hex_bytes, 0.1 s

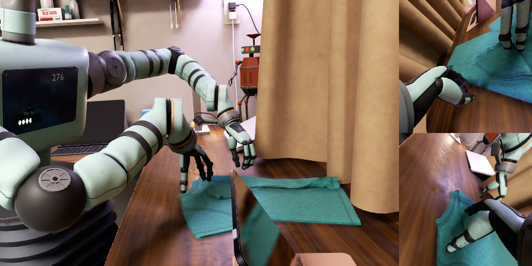R -27 283 759, 0 100 0, 57 0 82, 79, tips 13 -7 104, 18 85 106, 3 86 105. L 98 282 877, 1 100 0, -65 0 76, 13, tips 13 -27 105, 18 -52 105, 3 -51 106. Base. Camera 1074, -1 21 98, 100 6 0

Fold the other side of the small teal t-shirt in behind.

7FC8018188007FB7D503C8008008008008008008008008007FD7FC804800800800D9B800800800800800800800800800800800800
